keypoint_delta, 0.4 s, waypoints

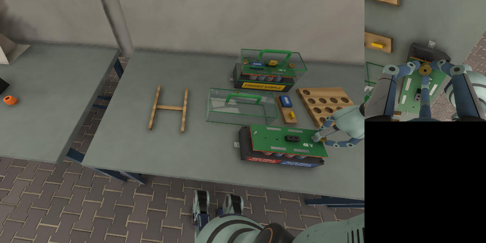R 480 454 204, 0 100 0, -31 0 -95, 26, tips 0 -21 146, 18 11 146, -18 10 147. Base. Camera 1417, 0 86 51, 100 0 0

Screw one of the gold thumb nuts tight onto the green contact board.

R500500500454500504546500496t500494500i505502500m496503500 B500500500
